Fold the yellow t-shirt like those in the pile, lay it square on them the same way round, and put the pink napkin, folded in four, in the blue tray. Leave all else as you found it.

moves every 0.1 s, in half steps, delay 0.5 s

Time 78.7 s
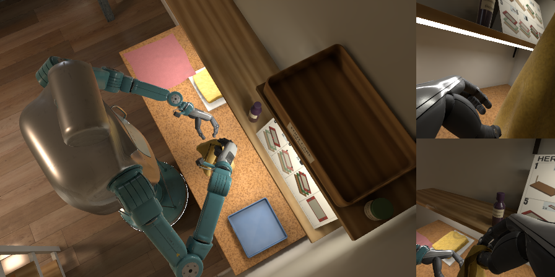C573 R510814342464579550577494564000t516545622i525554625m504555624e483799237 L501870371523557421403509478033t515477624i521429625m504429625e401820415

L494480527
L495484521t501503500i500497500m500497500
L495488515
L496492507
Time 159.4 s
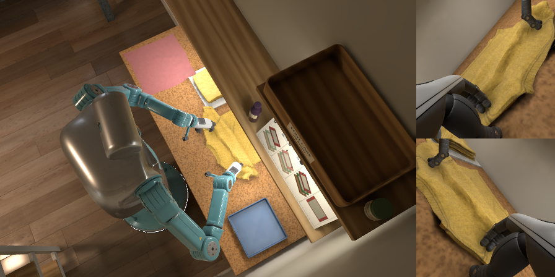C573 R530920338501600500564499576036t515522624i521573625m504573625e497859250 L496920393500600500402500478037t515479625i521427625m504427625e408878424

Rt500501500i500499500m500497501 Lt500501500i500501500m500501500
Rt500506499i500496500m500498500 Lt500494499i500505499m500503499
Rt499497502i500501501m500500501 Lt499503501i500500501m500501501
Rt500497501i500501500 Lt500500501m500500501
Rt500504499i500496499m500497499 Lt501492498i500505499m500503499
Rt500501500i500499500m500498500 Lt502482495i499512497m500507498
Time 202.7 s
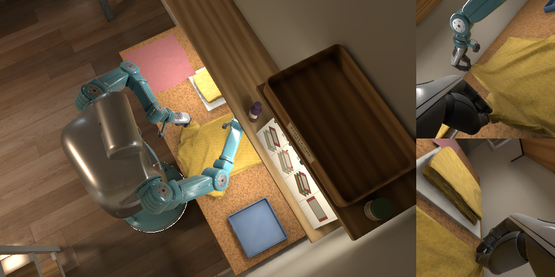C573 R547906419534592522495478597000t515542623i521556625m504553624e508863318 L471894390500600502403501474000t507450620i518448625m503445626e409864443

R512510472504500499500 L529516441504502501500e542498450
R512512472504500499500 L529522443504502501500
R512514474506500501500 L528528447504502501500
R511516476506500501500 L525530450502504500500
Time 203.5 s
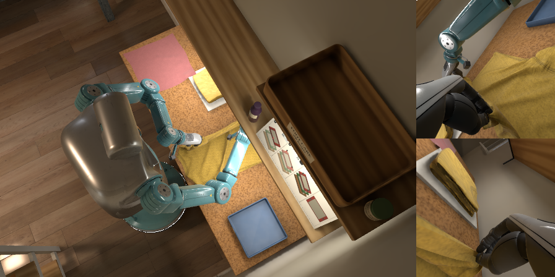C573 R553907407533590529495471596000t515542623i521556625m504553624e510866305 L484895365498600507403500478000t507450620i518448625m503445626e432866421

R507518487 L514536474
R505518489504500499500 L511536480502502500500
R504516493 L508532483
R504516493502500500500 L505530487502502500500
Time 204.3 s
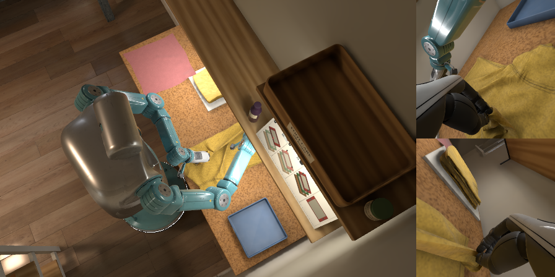C573 R556914400533588535495465593000t515542623i521556625m504553624e509868299 L492909351497599512402500481000t507450620i518448625m503445626e436869405

R500500500
hold
hold
Le507492504
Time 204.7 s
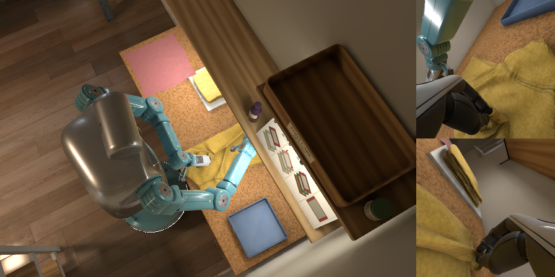C573 R557917399533587536495463593000t515542623i521556625m504553624e509868299 L493915348497599513402500482000t507450620i518448625m503445626e434871402

Le518480510
Le524474511
R500500498 L503500497502500500500
R501500496502500500500 L504500491506502501500
R501502494504500501500 L505500485508504502500
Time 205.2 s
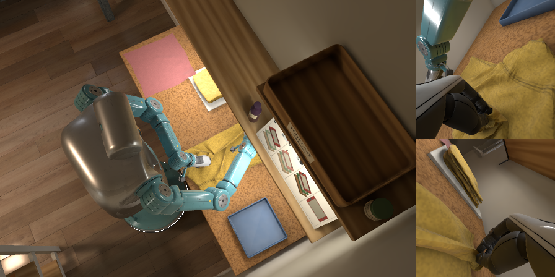C573 R557917399533587537496463593000t515542623i521556625m504553624e508868299 L493916348497599513401500483000t507450620i518448625m503445626e434871402

R500502492504500499500 L506502481510506502500
R500504490504500499500 L509502477512506501500
R502502490504500499500 L509502477512506501500
R502502490504500501500 L508500481510506500500e514486472
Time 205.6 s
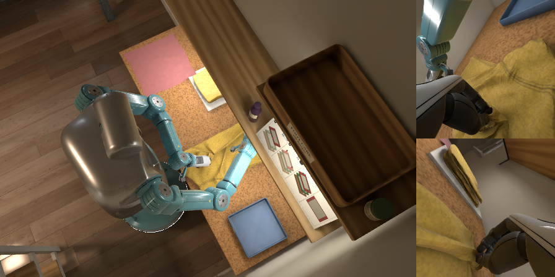C573 R557917399533587537495463593000t515542623i521556625m504553624e508868299 L494916348497599514401500483000t507450620i518448625m503445626e438867403

R501502494 L505500485508504502500
R501502496502500500500 L504500491506502501500
hold
hold
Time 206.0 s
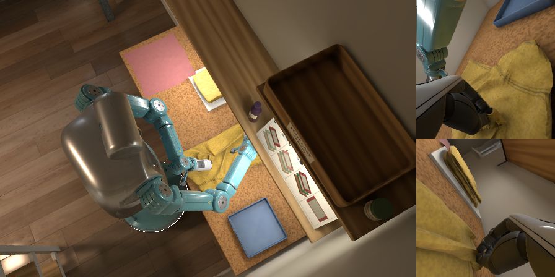C573 R557917397533586539495460592000t515542623i521556625m504553624e508869297 L495916345497598521401500487000t507450620i518448625m503445626e440866397

hold
R499494504 L496490507498500500500e494508509
R496490507e509492498 L491478514e486516517
R493484511 L487468524496498499500e481520522
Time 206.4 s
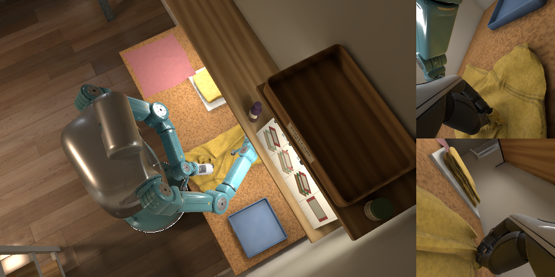C573 R557918396532585541495458591000t515542623i521556625m504553624e507870296 L496916342497596527401500489000t507450620i518448625m503445626e442864392

R493482513 L486464528496496499500e480520524
R493482515 L487466532496496499500e484514525
R493486515 L485472531498496500500e490506528
R490490518 L482482533500496500500
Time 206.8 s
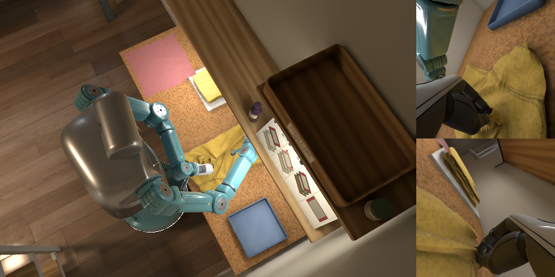C573 R557917396533585541496458591000t515542623i521556625m504553624e507870296 L496915342497596527401500490000t507450620i518448625m503445626e442864393

R487494520 L482492535500496500500
R489498520 L481498539500496502500
R489498520 L482498537500496502500
R490500518 L483500531502496500500
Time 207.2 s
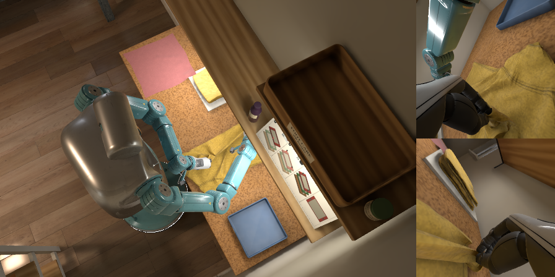C573 R556914398533585541496458591000t515542623i521556625m504553624e509868296 L493908347497597524401500488000t507450620i518448625m503445626e438868398

R493500513 L487500524
R499502504 L496508509502498500500
R502506498 L503514495
R504512493 L507522485502500500500
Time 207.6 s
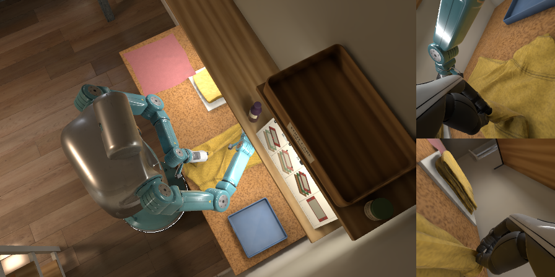C573 R554913402533585541495458591000t515542623i521556625m504553624e508868299 L489906355496597523401500485000t507450620i518448625m503445626e435869405

R507516489 L508526481504500501500
R507516489 L511530480
R507516489 L511528480502500500500
R504514491 L508524483502500500500m502511494e493512476
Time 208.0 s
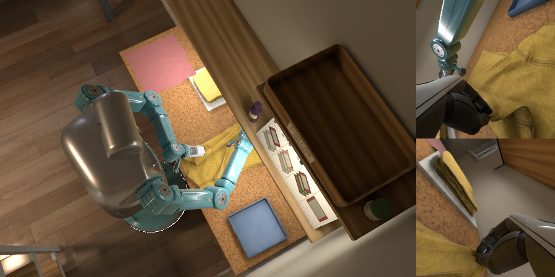C573 R552913405533585541496458591000t515542623i521556625m504553624e508869301 L487906360496597524401500483000t507450620i518448625m503445626e433870409

R504510493 L505518489e491514477
R501506496 L504510493e492508488
hold
hold
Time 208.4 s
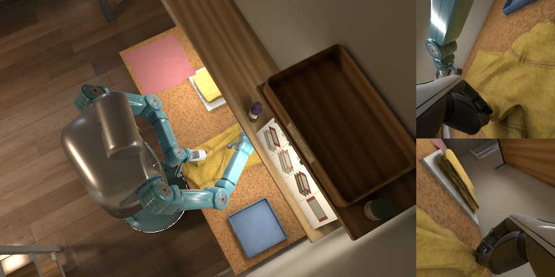C573 R553915403533585541495458591000t515542623i521556625m504553624e508869300 L489911356495596526402500483000t507450620i518448625m503445626e433871405

R500500500
hold
hold
R500498500 L499498504
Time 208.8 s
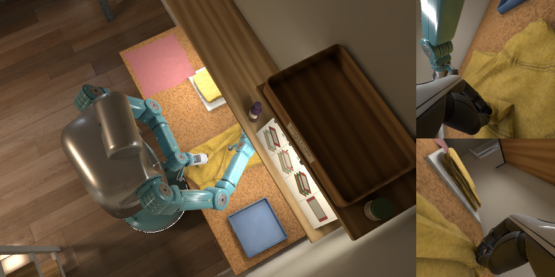C573 R554918402533585541496458591000t515542623i521556625m504553624e508869300 L490915354495596527402499483000t507450620i518448625m503445626e432873400

R499490506 L495484513494500499500
R495482511 L490470525488500497500
R490472516 L484456537482500496500
R489468520 L479448547478500497500
R489468522 L476446552476500497500
R489472524 L476452552478500497500
R489478524 L474462552484500498500
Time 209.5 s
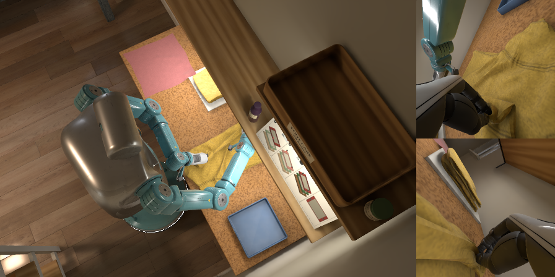C573 R554917402533585541496458591000t515542623i521556625m504553624e508869300 L490914354495597525402500483000t507450620i518448625m503445626e431873402

R487486524 L474470554488498497500e465494558
R487492524 L473476556490496498500e461492557
R486494526 L471478555490496498500e455492554
R486494526 L472482553492496500500
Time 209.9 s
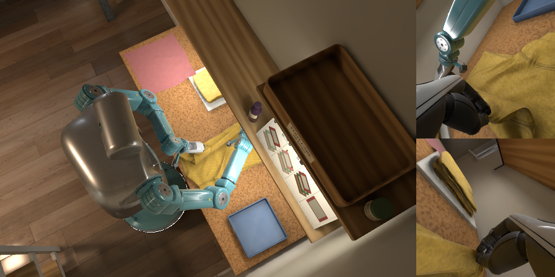C573 R552911406533585541495458591000t515542623i521556625m504553624e508868301 L486904363498599510401500483000t507450620i518448624m503445626e425874415

R487498524 L472488551494496501500
R489502522 L475500548496496499500
R489508522 L478512544498496500500
R489512522 L478520542
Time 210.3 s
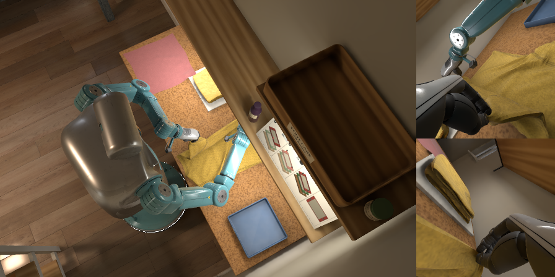C573 R549908411532585541496458591000t515542623i521556625m504553624e507869305 L480897374500600500402500482000t507450620i518448624m503445626e417873427

R490516518 L481522539500496500500
R493514515 L485520531
R493510511 L489516522
R500502502 L498506502502500500500
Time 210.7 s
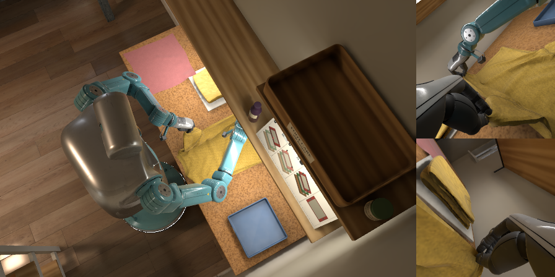C573 R547907416532585541496458591000t515542623i521556625m504553624e506869309 L474894384501600495402500479000t507450620i518448624m503445626e407871436

R505496489 L508496481
R509490479 L518490463502502500500e546506477
R511486476 L524488456504504501500
R512486474 L527488453504504501500
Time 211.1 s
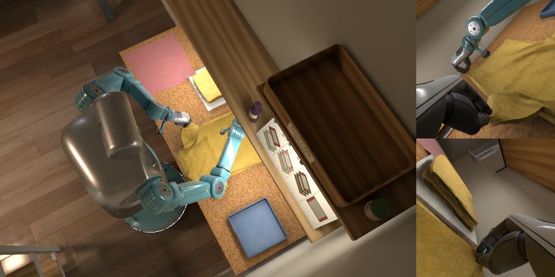C573 R544910420533585541496458591000t515542623i521556625m504553624e504869313 L470899393501600494403500477000t507450620i518448624m503445626e397870441

R512490472 L526490448504504501500
R515496469 L529498445506504501500
R516502467 L529508441508504502500
R516506467 L529516441510504502500
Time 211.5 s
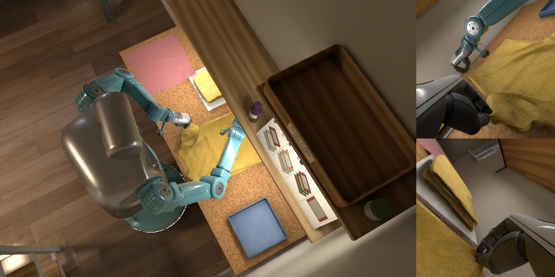C573 R545909419533585541496458591000t515542623i521556625m504553624e504870312 L471899390501600496403500477000t507450620i518448624m503445626e400871440

R516508467 L529520441510504502500e548500449
R515510470 L526524446510504500500
R512514474 L525526454510504500500
R511520476 L519530459510504502500
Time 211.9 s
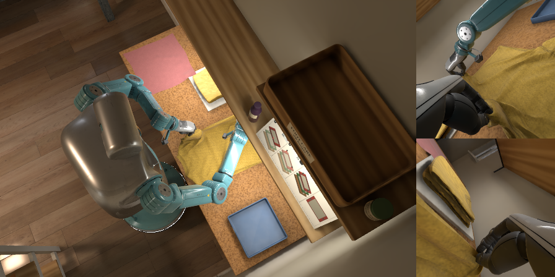C573 R548907413533585541496458591000t515542623i521556625m504553624e506869306 L477897379500600499402500480000t507450620i518448624m503445626e412873431

R511520478 L518532463512502503500
R508520483 L516532467514502501500
R507520487 L513532470514502501500
R505520489 L511532476514502501500
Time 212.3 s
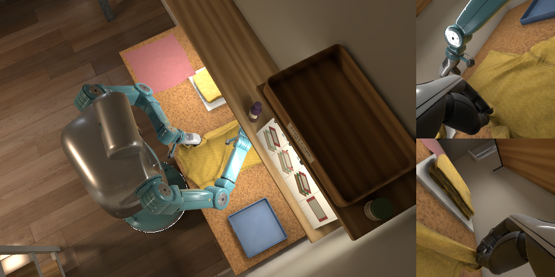C573 R551909406533585541496458591000t515542623i521556625m504553624e508868300 L483901368499600507401500483000t507450620i518448624m503445626e422873420

R506520491 L509532479514502501500
R504516493 L508526481512502501500
R503512497 L505520485508502502500
R501506496 L504510493504500501500
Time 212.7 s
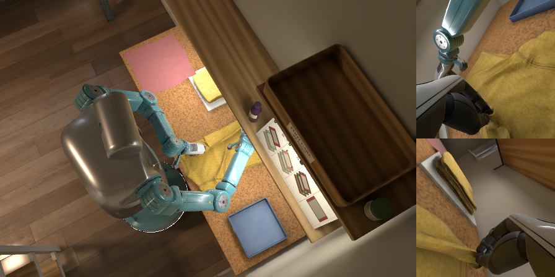C573 R553913401533585541496458591000t515542623i521556625m504553624e509868297 L487908360497599515401499485000t507450620i518448624m503445626e427874411

L500504498
R500500500
hold
hold
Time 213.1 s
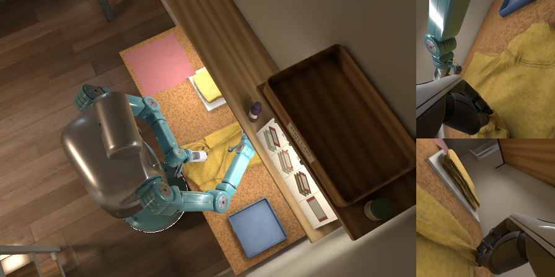C573 R554917399533585541495458591000t515542623i521556625m504553624e508869297 L489914356496597526401500486000t507450620i518448624m503445626e430874404

R503500497 L503502495
R503502495 L505502489
R504504491 L508504483
R504504491 L508504481e511494486
R504502491 L508504483
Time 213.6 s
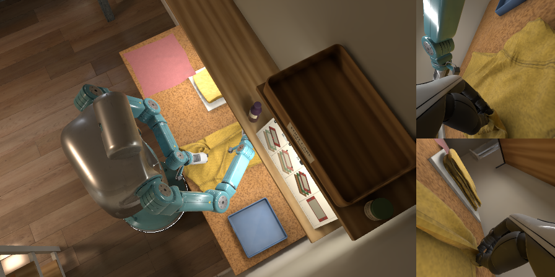C573 R554917399533585541496458591000t515542623i521556625m504553624e508869297 L490915355496596527401500486000t507450620i518448624m503445626e431874402

R502502492 L507502487
hold
L501500496
hold
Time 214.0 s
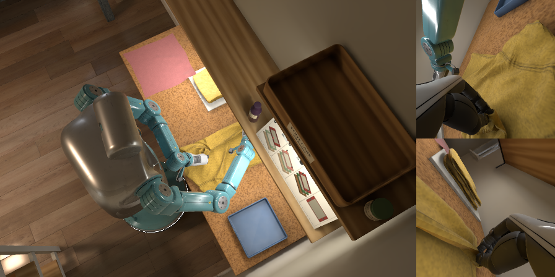C573 R555918398533585541496458591000t515542623i521556625m504553624e508869296 L491916353496596527401500486000t507450620i518448624m503445626e431874400

hold
hold
Rt501506498i499493497m500500499 Lt510488495i502513494m501509495
Rt501500500i500497499m500502500 Lt508501501i502504498m501503497
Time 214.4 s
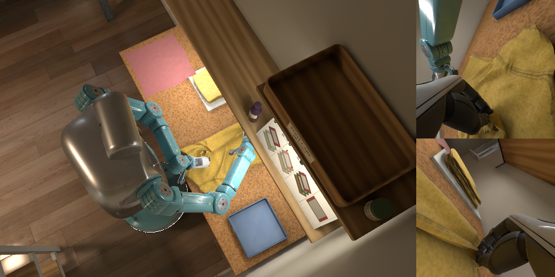C573 R555918396533585541496458591000t515542623i521556625m504553624e508869295 L492916350496596527401500486000t507450620i518448624m503445626e433873397

Rt500495501i500501500m500504501 Lt506512504i502495501m501498499
Rt500493501i500502500m500504501 Lt505515505i501493501m501498499
Rt500493502m500503501 Lt507517505i501491501
Rt500495501i500503500m500503500 Lt508513504i500494501
Rt500495500i500504500m500504500 Lt503508501i500494501m500495500
R500498500t500496500 L500500498t501503500i500497500
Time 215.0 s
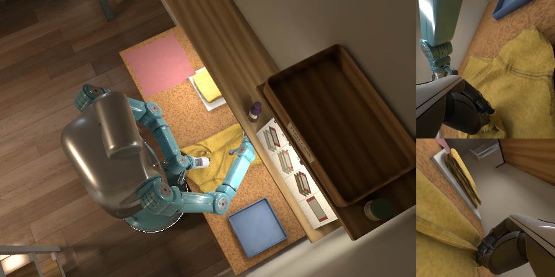C573 R555918396533585541496458591000t515542623i521556625m504554624e508869295 L492916350496596527401500486000t508450620i521449624m504444626e433873397

Rt500496500 Lt499500499m500496500
Lm500499500
hold
Rt500497500i500502500m500502500 Lt499501500i500499500m500499500
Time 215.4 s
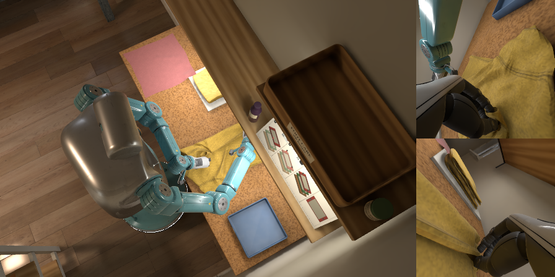C573 R555918396533585541496458591008t515536624i521558625m504558625e508869295 L492916350496596527401500486011t516467625i521440625m504442625e433873397

Rt500496500i500503500m500503500 Lt500504500i500496500m500496500
L502500498t500502500i500498500m500498500
Rt501493500i500505500m500505500 L503500497t500507500i500494500m500494500
R500498500t501494501i500502500m500503500 Lt500502500i500499500m500499500
R500492498t501492501i500504500m500504500 L503494497498502500500t500506500i500494500m500494500
R501484496498502502500t500493501e513486489 L505488495496502499500t500501500i500499500m500499500
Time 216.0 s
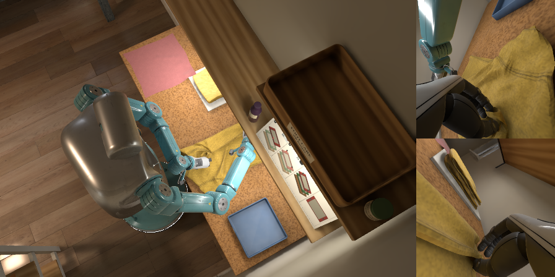C573 R555918397533585541495458591016t515531624i521562625m504562625e508869295 L492916349496596527401500486016t515469624i521437625m504437625e433873397

R504476493495502503500t500494500i500503500m500502500 L505480495492502498500t500504500i500496500m500496500
R504470493495504503500t500499500i500502500m500502500 L505474495490504500500t500501500i500499500m500499500
R502468490495504503500t500502500 L505472497490504500500t500504500i500497500m500497500
R503466488495504503500t500502500i500502500m500502500 L507470497488504499500t500501500i500499500m500499500
